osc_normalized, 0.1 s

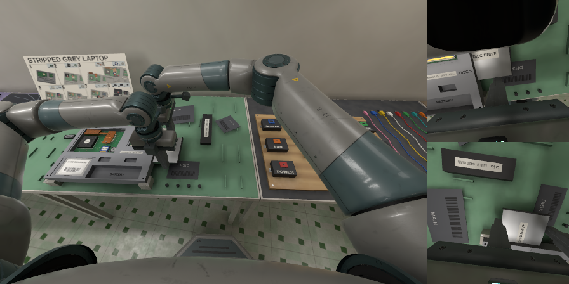R 572 192 42, 1 0 -100, -100 1 -1, 0. L 423 193 41, -3 -1 -100, -1 -100 1, 0. Base. Camera 131 4 554, 62 2 -78, 3 -100 0

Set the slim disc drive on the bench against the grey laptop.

[0.003, 0.038, 0.000, -0.002, -0.003, 0.002, 1.00, -0.003, 0.041, -0.003, 0.000, 0.000, 0.000, 1.00, 0.000, 0.000, 0.000]
